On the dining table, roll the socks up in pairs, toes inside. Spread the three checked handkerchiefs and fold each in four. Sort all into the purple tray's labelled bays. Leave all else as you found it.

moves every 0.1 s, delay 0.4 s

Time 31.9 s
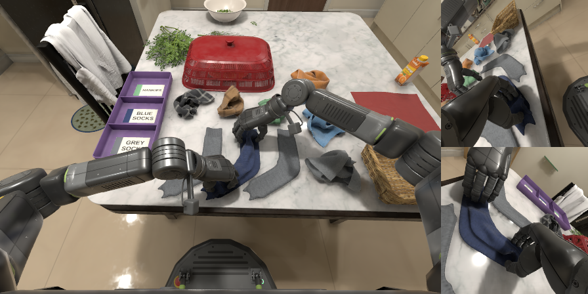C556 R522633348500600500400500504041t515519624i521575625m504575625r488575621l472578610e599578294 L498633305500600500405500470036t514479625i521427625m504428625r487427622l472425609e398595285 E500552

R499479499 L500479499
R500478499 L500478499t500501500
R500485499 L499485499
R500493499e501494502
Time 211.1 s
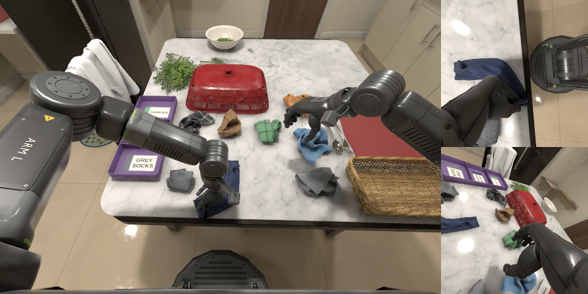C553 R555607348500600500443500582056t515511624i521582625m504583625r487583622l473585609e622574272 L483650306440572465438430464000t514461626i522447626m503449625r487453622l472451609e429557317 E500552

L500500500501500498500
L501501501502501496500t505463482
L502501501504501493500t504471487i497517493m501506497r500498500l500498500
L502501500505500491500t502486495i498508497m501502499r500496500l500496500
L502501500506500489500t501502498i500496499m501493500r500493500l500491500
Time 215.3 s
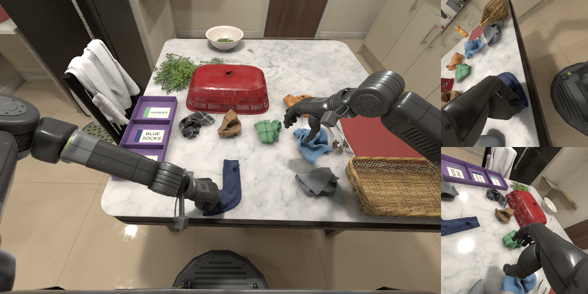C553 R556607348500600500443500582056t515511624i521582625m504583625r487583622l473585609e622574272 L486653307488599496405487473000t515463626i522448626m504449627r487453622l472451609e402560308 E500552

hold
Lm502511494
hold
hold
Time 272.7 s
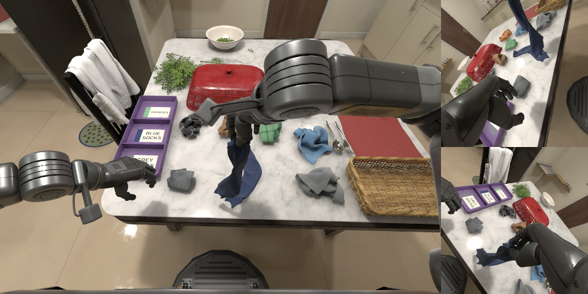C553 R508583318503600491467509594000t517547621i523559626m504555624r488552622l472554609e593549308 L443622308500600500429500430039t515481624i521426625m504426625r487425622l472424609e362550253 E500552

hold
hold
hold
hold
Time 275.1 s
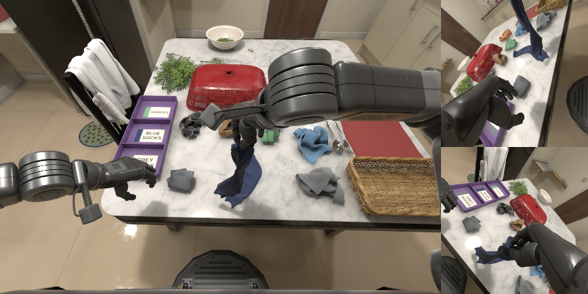C553 R511584317502600492473508596000t517547621i523559626m504555624r488552622l472554609e594550307 L443622308500600500429500430039t515481624i521426625m504426625r487425622l472424609e362550253 E500552

R508509497501509500500e502495499
R507510498502507500500e502494499
R505511499502504500500e503497499
R504511499501503500500e502502499
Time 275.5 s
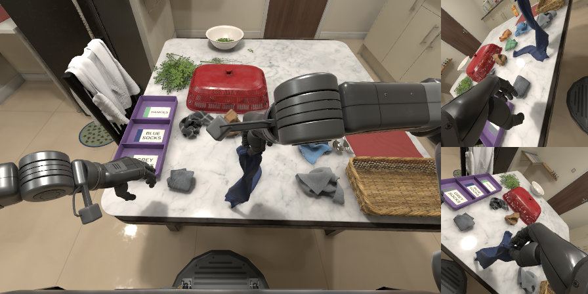C553 R516588315501600494486506599000t517547621i524559626m504555624r488552622l472554609e596552306 L443622308500600500429500430039t515481624i521426625m504426625r487425622l472424609e362550254 E500552

R504511499501503500500e501505500
R505512499502503500500
R505512500502503500500
R506510502
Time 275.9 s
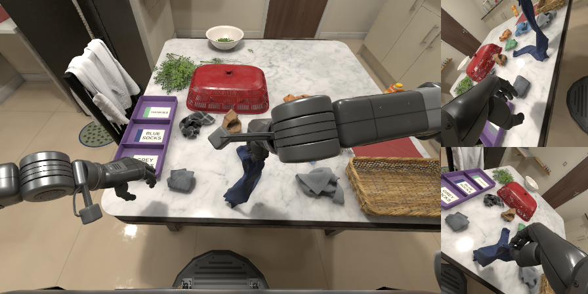C552 R518593314501600496494504600000t517547621i524559626m504555624r488552622l472554609e597550306 L443623308500600500429500430039t515481624i521426625m504426625r487425622l472424609e362551254 E500552

R507511503
R508511507501499500500
R509511510
R510511511
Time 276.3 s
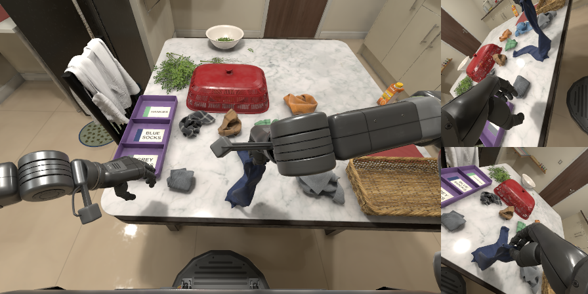C553 R520598314501600498498502600000t517547621i524559626m504555624r488552622l472554609e598553305 L444622308500600500429500430039t515481624i521426625m504426625r487425622l472424609e362550253 E500552

R510511512501499501500
R509512513501498501500
R509513513501498500500
R508513513501497500500
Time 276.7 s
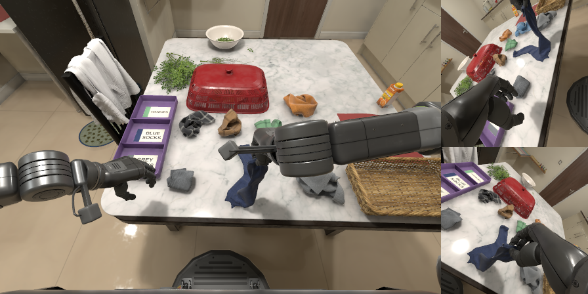C553 R523602317501600499497501600000t517547621i524559626m504555624r488552622l472554609e601555303 L443622308500600500429500430039t515481624i521426625m504426625r487425622l472424609e362550253 E500552

R508514514500497500500
R508514515500497500500
R507514515500497500500
R505509509
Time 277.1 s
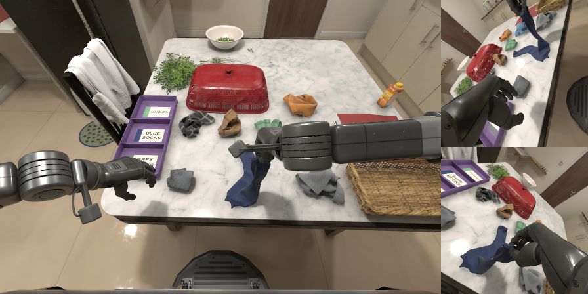C553 R526608323500600500494500600000t517547621i524559626m504555624r488552622l472554609e607559297 L443622308500600500429500430039t515481624i521426625m504426625r487425622l472424609e361550253 E500552

hold
R501499500
hold
hold
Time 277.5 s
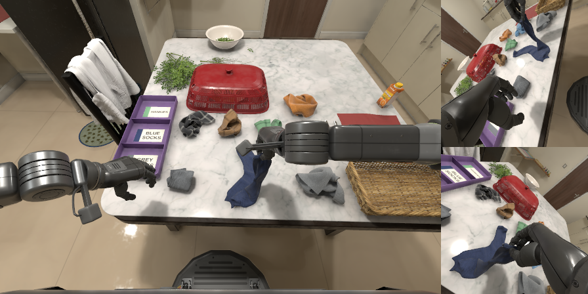C553 R529613329501600500491500600000t517547621i524559626m504555624r488552622l472554609e610561294 L443622308500600500429500430039t515481624i521426625m504426625r487425622l472424609e361550253 E500552

hold
hold
R499499500
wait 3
R496489492
R491479484500499501500
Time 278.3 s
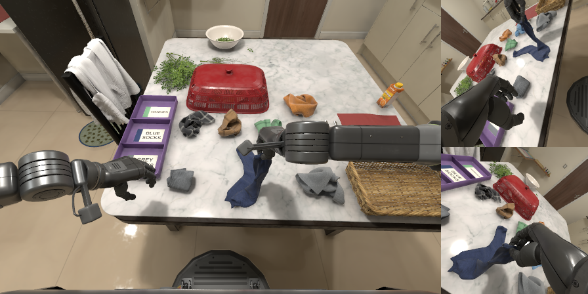C553 R529613329501600500491500600000t517547621i524559626m504555624r488552622l472554609e610561294 L443622308500600500429500430039t515481624i521426625m504426625r487425622l472424609e361550253 E500552

R489475482
R490477483500499500500
R490479486499497500500
R491481489499494500500
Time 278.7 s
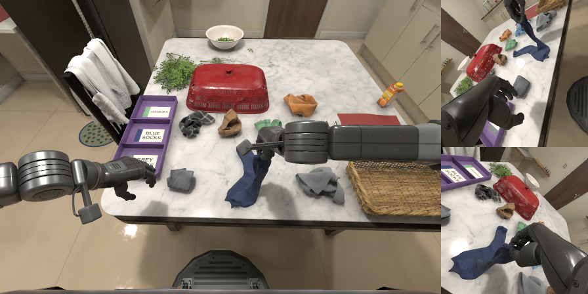C553 R528612328501600500491500600000t517547621i524559626m504555624r488552622l472554609e609560295 L443622308500600500429500430039t515481624i521426625m504426625r487425622l472424609e361550253 E500552

R492482492499493500500
R492483492499492500500
R492485494499492500500
R492488496499493500500
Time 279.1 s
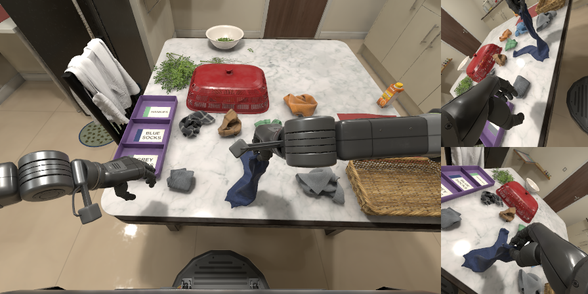C553 R523602321500600500487500599000t517547621i524559626m504555624r488552622l472554609e606556299 L443622308500600500429500430039t515481624i521426625m504426625r487425622l472424609e362550253 E500552

R492491498499492500500
R491493499500491500500
R490494500500490500500
R491495500500490500500
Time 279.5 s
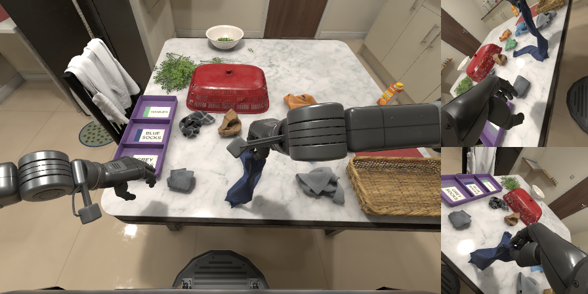C553 R520596318500600499477501597000t517547621i524559626m504555624r488552622l472554609e605553300 L443622308500600500429500430039t515481624i521426625m504426625r487425622l472424609e362550253 E500552

R493496500500490501500
R495497500500491501500
R498500500500494500500
R500503500
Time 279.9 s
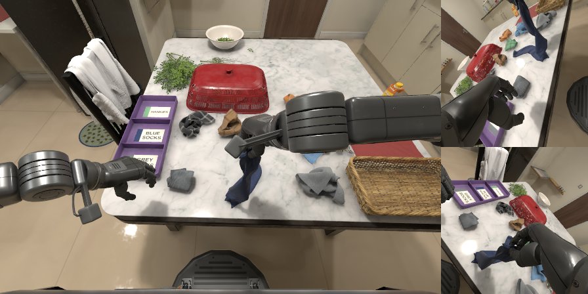C553 R515592317501600498464502593000t517547621i524559626m504555624r488552622l472554609e603551301 L443622308500600500429500430039t515481624i521426625m504426625r487425622l472424609e362550253 E500552

R502507501500499500500
R502509501
R502511501e501503498
R501511502500499500500
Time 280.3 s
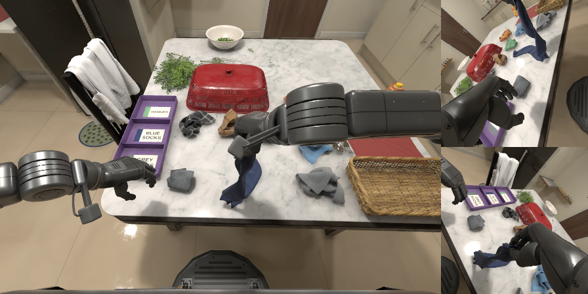C553 R513592317501600499454502589000t517547621i524559626m504555624r488552622l472554609e603551301 L443622308500600500429500430039t515481624i521426625m504426625r487425622l472424609e362550253 E500552

R502510504
R503510506501500501500
R505510509
R506510511
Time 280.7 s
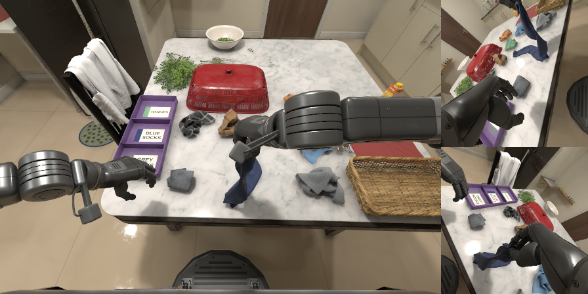C553 R513596318501600498454502589000t517547621i524559626m504555624r488552622l472554609e604553300 L443622308500600500429500430039t515481624i521426625m504426625r487425622l472424609e362550253 E500552

R506511513501500500500
R506511514
R506512513
R506513513
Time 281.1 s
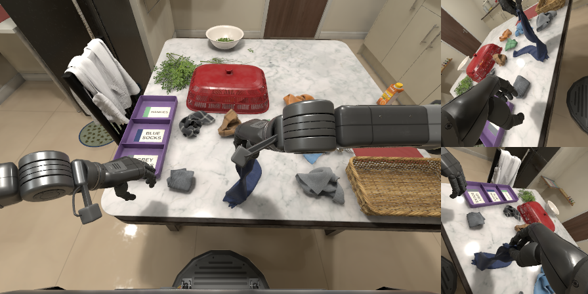C553 R515601321500600499453501588000t517547621i524559626m504555624r488552622l472554609e606556299 L443622308500600500429500430039t515481624i521426625m504426625r487425622l472424609e362550253 E500552

R505513513
R505513514
R505514514
R505514514
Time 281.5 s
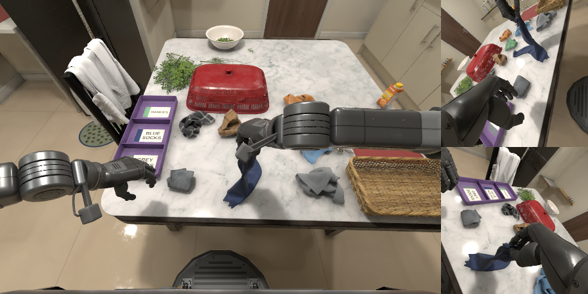C553 R517606326500600500453500588000t517547621i524559626m504555624r488552622l472554609e608559297 L443622308500600500429500430039t515481624i521426625m504426625r487425622l472424609e362550253 E500552

R503509509
hold
hold
hold
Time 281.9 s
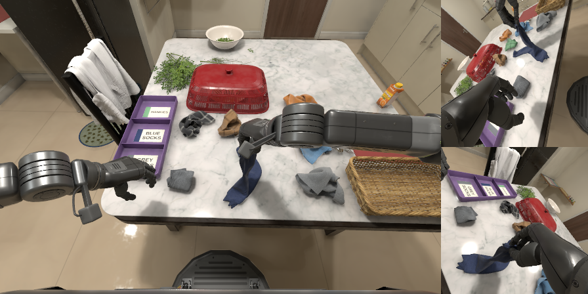C553 R519612332500600500453500588000t517547621i524559626m504555624r488552622l472554609e608562296 L443622308500600500429500430039t515481624i521426625m504426625r487425622l472424609e361550253 E500552

hold
hold
R505501502500505501500
R510503505500510501500
R512504506500513500500
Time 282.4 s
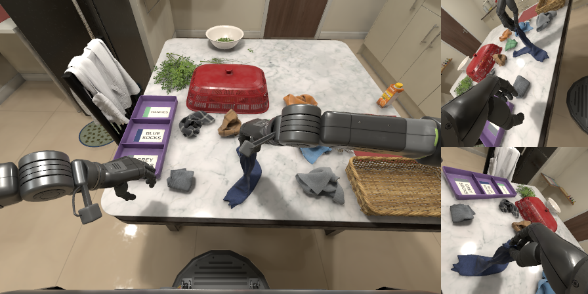C553 R519613334500600500453500588000t517547621i524559626m504555624r488552622l472554609e608562295 L443622308500600500429500430039t515481624i521426625m504426625r487425622l472424609e362550253 E500552

R512505506500513500500e500501499
R511505506500513500500
R511506506500513500500
R510507506500514500500
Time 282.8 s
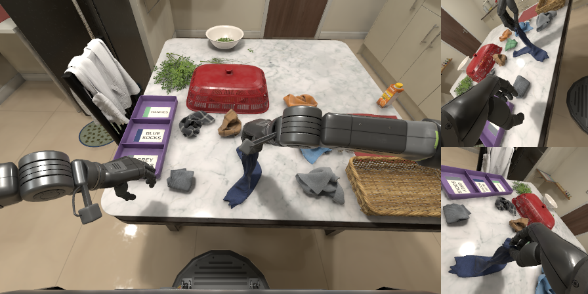C553 R521614335500600500461500592000t517547621i524559626m504555624r488552622l472554609e609563295 L443622308500600500429500430039t515481624i521426625m504426625r487425622l472424609e362550253 E500552

R510507507500515500500
R509508507500515500500
R509509507500514500500
R509511507500514500500
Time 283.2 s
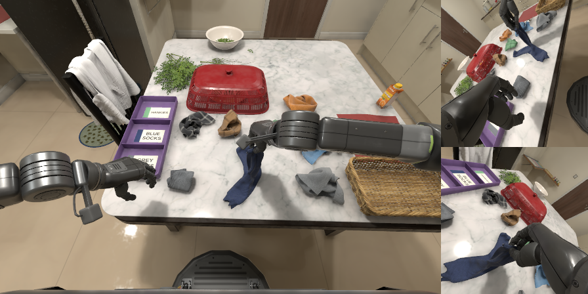C552 R526617338499600500479500598000t517547621i524559626m504555624r488552622l472554609e609565295 L443623308500600500429500429039t515481624i521426625m504426625r487425622l472424609e362550254 E500552

R509510507500514500500
R505506504500509500500
R502502502
hold
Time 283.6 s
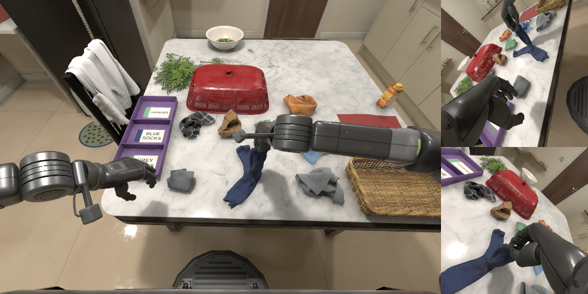C552 R529621341499600500500500600000t517547621i524559626m504555624r488552622l472554609e607568295 L443623308500600500429500430039t515481624i521426625m504426625r487425622l472424609e362550254 E500552

hold
hold
R500504504500498500500
R500510510500496499500e500500501
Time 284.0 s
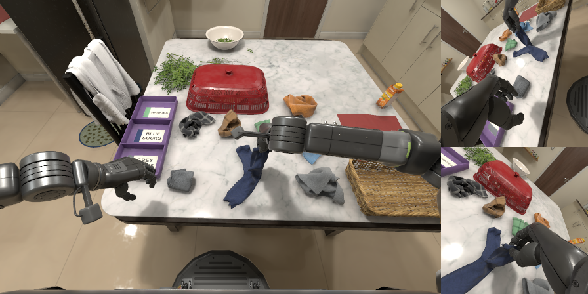C552 R531624342499600500511500599000t517547621i524559626m504555624r488552622l472554609e605570296 L443623308500600500429500430039t515481624i521426625m504426625r487425622l472424609e362550254 E500552

R500513512500495499500e498501502
R499513513501495500500e498502501
R498513513501495500500
R497514512500495500500
R496515512501493500500
R496515512502491500500
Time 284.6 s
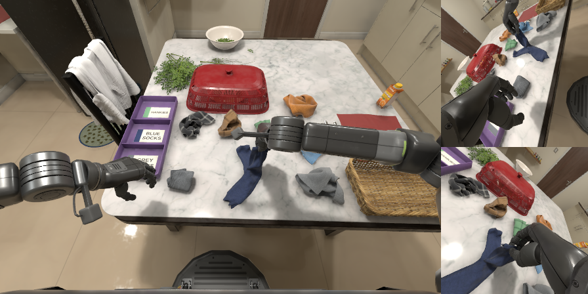C553 R531627346500600500506500600000t517547621i524559626m504555624r488552622l472554609e605571296 L443623308500600500429500430039t515481624i521426625m504426625r487425622l472424609e362550253 E500552

R495516512503490500500
R494516512503490501500
R493517513503491501500
R493516512502491501500
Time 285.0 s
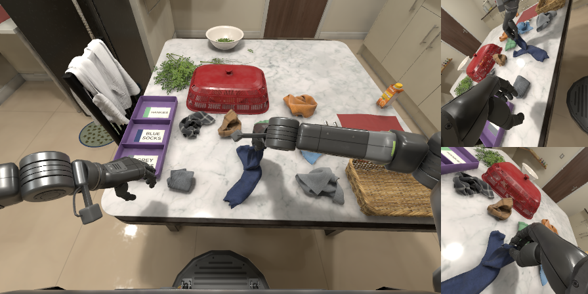C552 R529633351500600500498500600000t517547621i524559626m504555624r488552622l472554609e603572297 L443623308500600500429500430039t515481624i521426625m504426625r487425622l472424609e362550254 E500552

R495510507502494500500
hold
hold
hold
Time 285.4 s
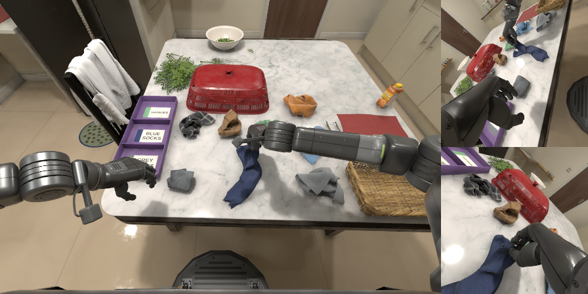C552 R527640356500600504484496599000t517547621i524559626m504555624r488552622l472554609e601575297 L443623308500600500429500430039t515481624i521426625m504426625r487425622l472424609e362550254 E500552

hold
R497501504501497501500
R493503509501494501500
R491504510502492501500
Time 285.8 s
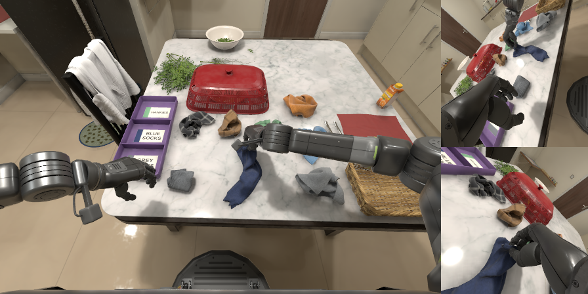C552 R525643358499600506479494598000t517547621i524559626m504555624r488552622l472554609e600576298 L443623308500600500429500430039t515481624i521426625m504426625r487425622l472424609e362550254 E500552

R491504509502492501500e494498505
R493506508502492501500
R493507508502493501500
R494509507502493501500
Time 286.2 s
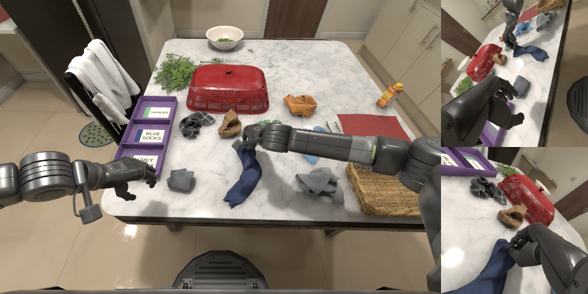C552 R524643360498600506475493597000t517547621i524559626m504555624r488552622l472554609e599577298 L443623308500600500429500430039t515481624i521426625m504426625r487425622l472424609e362550254 E500552

R495510507501493501500
R496511507500494500500
R496511506500495500500
R497507503500496500500
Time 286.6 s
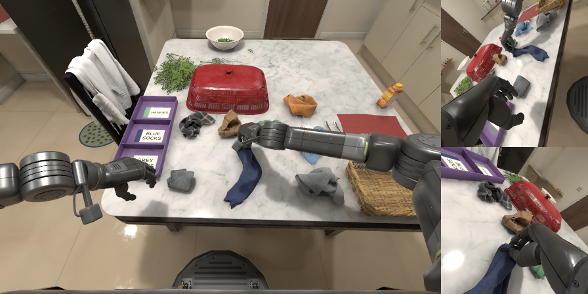C552 R520646364496600509465490593000t517547621i524559626m504555624r488552622l472554609e597577300 L443623308500600500429500430039t515481624i521426625m504426625r487425622l472424609e362550254 E500552

hold
hold
hold
hold
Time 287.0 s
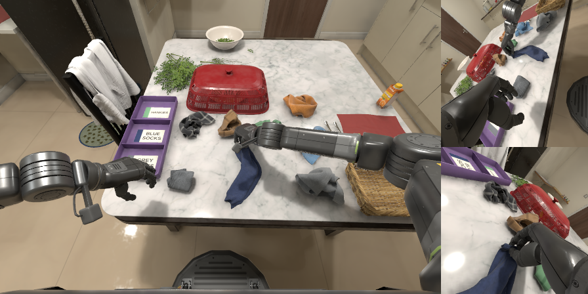C553 R518651367495599509456490589000t517547621i524559626m504555624r488552622l472554609e593578301 L443623308500600500429500430039t515481624i521426625m504426625r487425622l472424609e362550253 E500552

R502503497499501500500
R504506495498501499500t501515493i497485495m501496499r500501500l500501500
R504506495497501498500t499501500i497493498m501499500r500504500l500504500
R503504496497501498500t498489503i497499499m500503501r500507500l500506500
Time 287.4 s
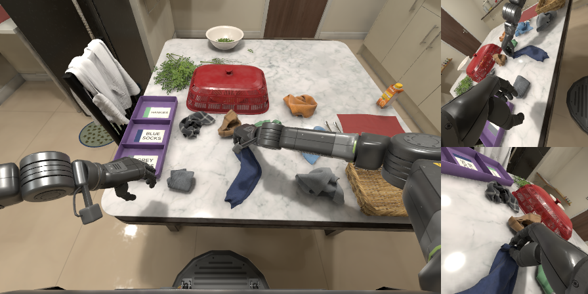C552 R518652367495599509455490589000t517547621i524559626m504555624r488552622l472554609e593578302 L443623308500600500429500430039t515481624i521426625m504426625r487425622l472424609e362550254 E500552

R501501498498501499500t498486503i498501499m500505501r500507500l500506500
R500500500t499488502i499500499m500503500r500503500
R499499502499500500500t500491500i500504500m500506500r500504500l500505500
R499499503498500500500t500497500i500502500r500502500l500503500
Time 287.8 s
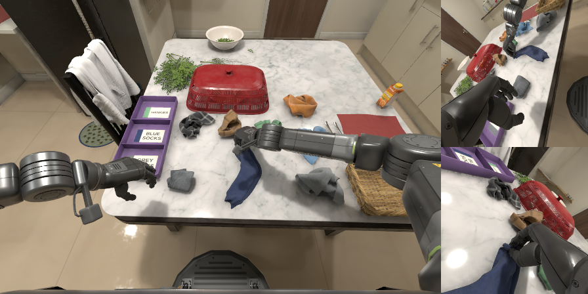C552 R519654365497600505456494590000t516544623i522559626m504556625r488556622l472557609e593578302 L443623308500600500429500430039t515481624i521426625m504426625r487425622l472424609e362550254 E500552

R499499504498500499500t500496500i500505501m500508501r500505500l500505500
R499499504i500504500m500503500l500504500
R498499504499500499500t500496500i500505500m500503500r500505500l500505500
R498499503t500498500i500503500m500501500
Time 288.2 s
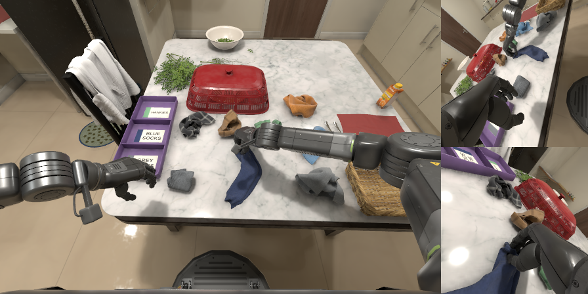C552 R518654366498600504457496590014t515532624i521560625m504561625r488561622l472563609e592578302 L443623308500600500429500430039t515481624i521426625m504426625r487425622l472424609e362550254 E500552

R499499503499500500500t500496500i500504500m500503500r500505500l500504500
R500498502499500500500m500502500r500503500
R501492501499499500500t500495500i500504500m500504500r500504500l500504500
R502484501t500497500i500502500m500502500r500502500
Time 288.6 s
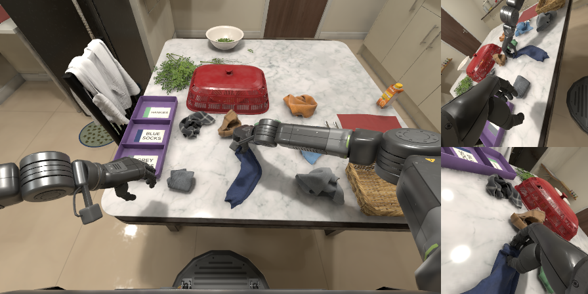C552 R517654368499600502457498590024t515528624i521566625m504567625r488566622l472569609e590577304 L443623308500600500429500430039t515481624i521426625m504426625r487425622l472424609e362550254 E500552

R504477500500498500500t500496500i500504500m500504500r500504500l500504500e507483503
R505472499500497500500m500502500r500502500
R508472499500497500500t500497500i500503500m500503500r500503500l501503500
R509474498500496500500
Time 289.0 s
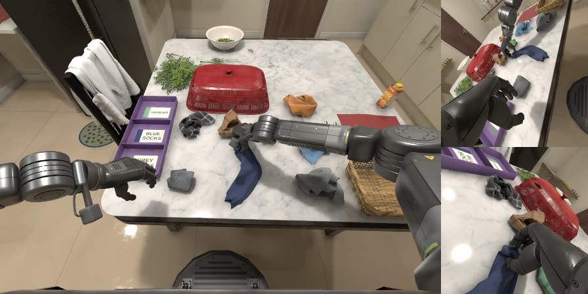C553 R517651368499600500456500590032t515523624i521570625m504570625r488571622l472573609e590575305 L443623308500600500429500430039t515481624i521426625m504426625r487425622l472424609e362550253 E500552

R513477497500496500500l500501500
R516477496500496500500i500501500m500501500r500501500l500501500
R520478495500496500500
R523477495500495500500t501499500i500501500m500501500
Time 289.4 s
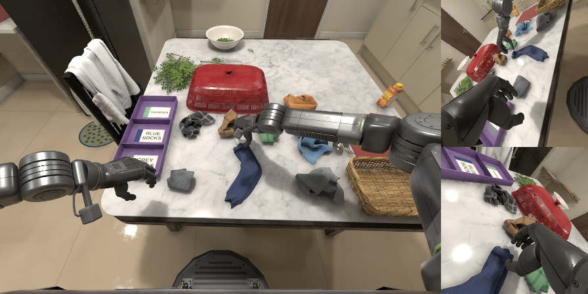C553 R519641368500600500453499588038t514520624i521573625m504573625r488574622l473576609e593569305 L443623308500600500429500430039t515481624i521426625m504426625r487425622l472424609e362550253 E500552

R527478493500496500500
R531479492500496500500t500499500i500501500m500501500r500501500l500501500e523483484
R534479491499496500500t500499500e525483480
R537479490499496500500t500499500l500501500e525484478
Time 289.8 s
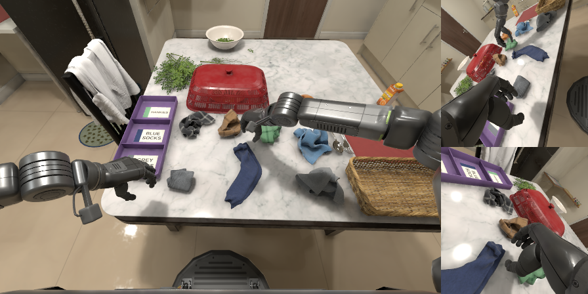C553 R526632367500600501447499585040t514520624i521574625m504575625r488575622l473577609e600563302 L443623308500600500429500430039t515481624i521426625m504426625r487425622l472424609e362550253 E500552

R540480489500496500500t500499500
R543480488500496500500t500499500i500501500m500501500r500501500l500501500
R545480487500496500500
R543482488499496500500
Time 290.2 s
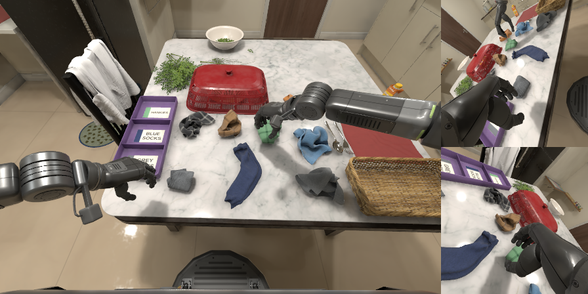C552 R541623363500600500442500581042t515519624i521575625m504576625r488576622l473578609e612555293 L443623308500600500429500429039t515481624i521426625m504426625r487425622l472424609e361551254 E500552

R529489492499497500500
R511495497
hold
R499500500500500500500
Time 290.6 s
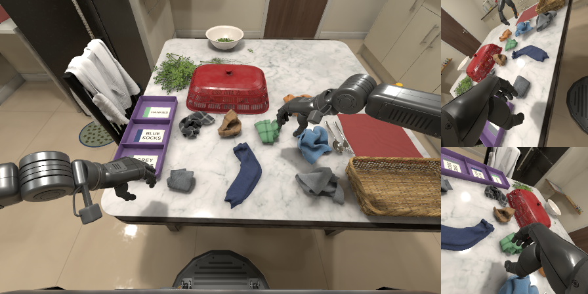C553 R556616359500600501438499578043t515518624i521576625m504576625r488577622l473579609e620552283 L443623308500600500429500430039t515481624i521426625m504426625r487425622l472424609e361550253 E500552

hold
hold
R500499500 L517501501499499501500r500501500
L534503503499499502500t500499500i500499500
